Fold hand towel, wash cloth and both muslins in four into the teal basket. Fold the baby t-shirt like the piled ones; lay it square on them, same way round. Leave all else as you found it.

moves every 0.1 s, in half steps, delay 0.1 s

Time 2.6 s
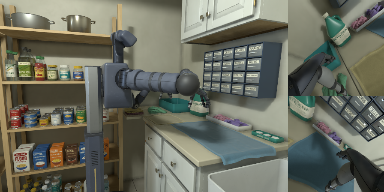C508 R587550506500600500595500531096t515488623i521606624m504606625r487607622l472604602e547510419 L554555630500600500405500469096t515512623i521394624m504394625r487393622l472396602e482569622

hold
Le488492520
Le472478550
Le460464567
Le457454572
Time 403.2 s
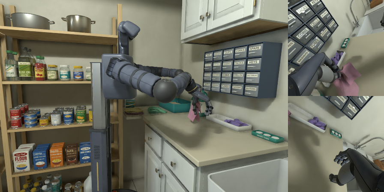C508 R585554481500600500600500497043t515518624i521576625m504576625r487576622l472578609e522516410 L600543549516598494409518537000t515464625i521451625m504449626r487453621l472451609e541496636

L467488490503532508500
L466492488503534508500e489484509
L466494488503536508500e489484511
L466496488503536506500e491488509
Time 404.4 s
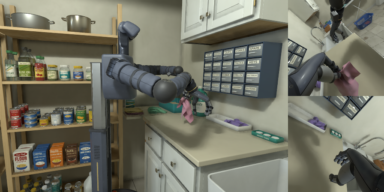C508 R584554481500600500600500497043t515518624i521576625m504576625r487576622l472578609e522517410 L577541542503600495461506592000t515464625i521451625m504449626r487453621l472451609e537492640

L470504490504532501500
L475504491502530502500e507498493
L475504491502530502500
L477504493502528502500
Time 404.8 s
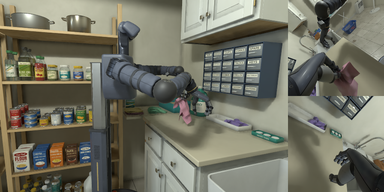C508 R584554481500600500600500497043t515518624i521576625m504576625r487576622l472578609e522517410 L571542540501600497484503599000t515464625i521451625m504449626r487453621l472451609e538492639

L477506493504526501500
L479504493502524502500
L483506494502522502500
L496514499
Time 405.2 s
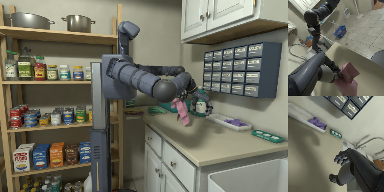C508 R584554481500600500600500497043t515518624i521576625m504576625r487576622l472578609e522517410 L566543538500600499503501600000t515464625i521451625m504449626r487453621l472451609e541493636

L510524503500504500500
L519528504
L521530505
L523532505
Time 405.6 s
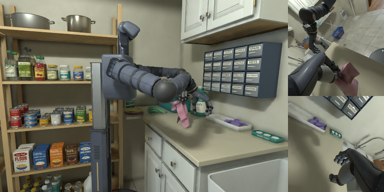C508 R584554481500600500600500497043t515518624i521576625m504576625r487576622l472578609e522517410 L568548538500600499507501600000t515464625i521451625m505449626r487453621l472451609e542496635

L525534505
L527532507502500498500
L529532508501500496500e505504493
L529534508501500496500e505504493
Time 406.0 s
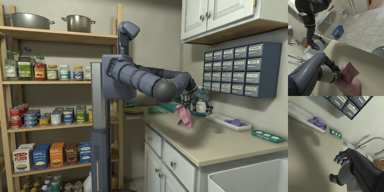C508 R584554481500600500600500497043t515518624i521576625m504576625r487576622l472578609e522517410 L574555540500600500507500600000t515464625i521451625m505449626r487453621l472451609e543499634

L531534508501500496500e507514489
L533534508501500496500e505520491
L532532510e505516491
L519520508
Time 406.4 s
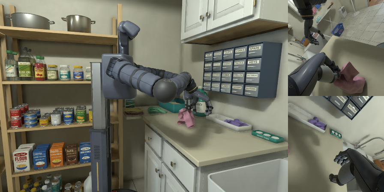C508 R584554481500600500600500497043t515518624i521576625m504576625r487576622l472578609e522516410 L581562542503600501507499600000t515464625i521451625m505450626r487453621l472451609e544502632

L506506501500500498500
hold
hold
hold
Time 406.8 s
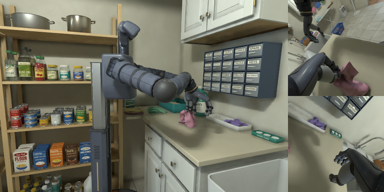C508 R584554481500600500600500497043t515518624i521576625m504576625r487576622l472578609e522516410 L583564542504600501507499600000t515464625i521451625m505450626r487453621l472451609e544503632

hold
hold
hold
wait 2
L515514504
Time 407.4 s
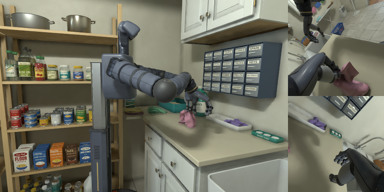C508 R584554481500600500600500497043t515518624i521576625m504576625r487576622l472578609e522516410 L583564542504600501507499600000t515464625i521451625m505450626r487453621l472451609e544503632

L531528508502500498500
L537536509
L537534509500500496500
L535532510500500496500
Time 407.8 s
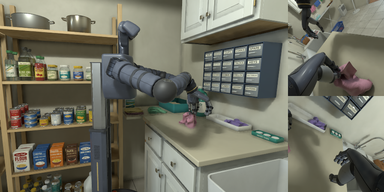C508 R585554481500600500600500497043t515518624i521576625m504576625r487576622l472578609e522516410 L589570544505600502507498600000t515464625i521451625m505450626r487453621l472451609e545505630

L533532510
L533530510502500498500
L533530508
L533528508501500496500
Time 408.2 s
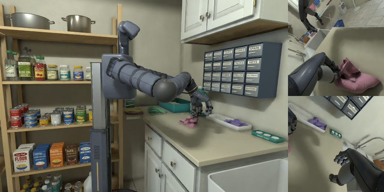C508 R584554481500600500600500497043t515518624i521576625m504576625r487576622l472578609e522516410 L597577546507600502507497600000t515464625i521451625m505450626r487453621l472451609e547510626

L531528508
L529524506e506508485
L527522507500498498500e510508483
L527520507e506508485
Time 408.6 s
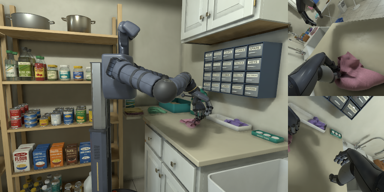C508 R584554481500600500600500496043t515518624i521576625m504576625r487576622l472578609e522516410 L603583548508600502507497600000t515464625i521451625m505450626r487453621l472451609e549513622

L523518507502500498500
L513512504
L504504501
hold
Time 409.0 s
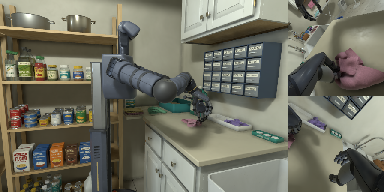C508 R585554481500600500600500497043t515518624i521576625m504576625r487576622l472578609e522516410 L607586549509600503507496600000t515464625i521451625m505450626r487453621l472451609e550514619

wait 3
Lt501481493i499510496r500499501
Lt501490496i500500499m499497499r499492502l498493501
Lt500507499i500485501m499486500r498479502l498482502
Lt500517499i500474500m500477500r500475500l500476500
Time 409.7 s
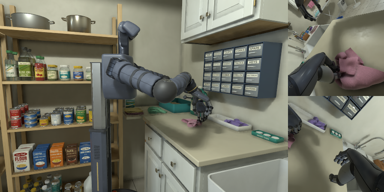C508 R584554481500600500600500497043t515518624i521576625m504576625r487576622l472578609e522516410 L607586549510599503507496600000t515464625i522451625m504448625r487448623l471447610e550514619

Lt500520500i499475499r501483499
Lt500513500i500485499m500487500r502492498
Lr501495499l501494499
Li500499500
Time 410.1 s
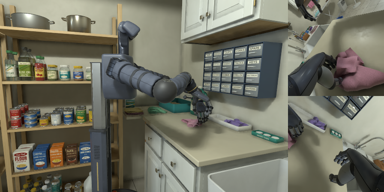C508 R585554481500600500600500497043t515518624i521576625m504576625r487576622l472578609e522516410 L607586549510599503507496600041t515481624i521424625m504425626r487427622l472425610e550514619

hold
hold
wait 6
L498478502498496500500
L496456502498492502500
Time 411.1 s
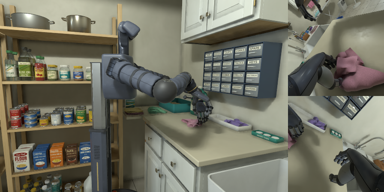C508 R584554481500600500600500497043t515518624i521576625m504576625r487576622l472578609e522516410 L607586549510599503507496600043t515482624i521424625m504424626r487424621l472422609e550514620

L495446505498490502500
L491448507498490502500
L491456511498488502500
L489466511499484504500
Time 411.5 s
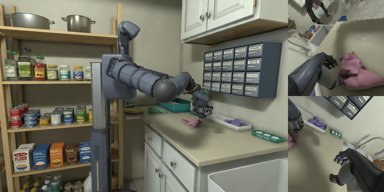C508 R584554481500600500600500497043t515518624i521576625m504576625r487576622l472578609e522516410 L606576550508600502500498600043t515482624i521424625m504424626r488424621l472422609e548510624

L487474512498478502500
L484478514498474502500e478474535
L478480517496472502500e478472535
L476482519498472502500e472478538
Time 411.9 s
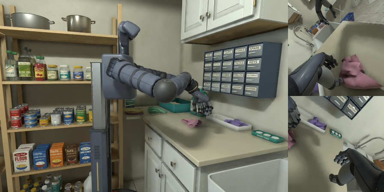C508 R585554481500600500600500497043t515518624i521576625m504576625r487576622l472578609e522516410 L603569553506600502485499599043t515482624i521424625m504424626r488424621l472422609e545505630

L475484523498472502500e474482533
L473484526498472502500
L467488526499472504500
L465490527499472504500
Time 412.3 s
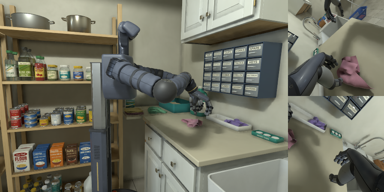C508 R585554481500600500600500497043t515518624i521576625m504576625r487576622l472578609e522517410 L598566557504600502464500593043t515482624i521424625m504424626r488424621l472422609e539500638

L465492527498472502500
L465492529498474502500
L465494529498476502500
L465496529498476502500
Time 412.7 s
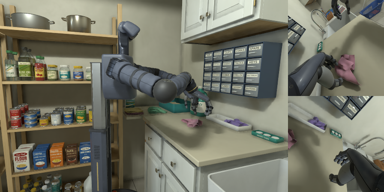C508 R584554481500600500600500497043t515518624i521576625m504576625r487576622l472578609e522517410 L590564563502600501446500584043t515482624i521424625m504424626r488424621l472422609e531498646

L465498527498478502500
L469500524498482502500
L482500514500490502500
L495500505
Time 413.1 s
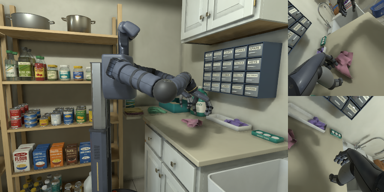C508 R584554481500600500600500497043t515518624i521576625m504576625r487576622l472578609e522517410 L583563569501600499433501574043t515482624i521424625m504424626r488424621l472422609e522498652

hold
hold
hold
hold
